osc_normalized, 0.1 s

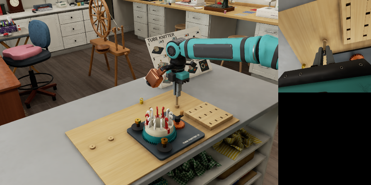R 673 36 89, 0 0 -100, -100 5 0, 10. Camera -82 839 674, 71 -54 -46, -62 -78 -5

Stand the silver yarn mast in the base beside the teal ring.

[-0.006, 0.006, 0.056, 0.000, 0.000, 0.000, 1.00]
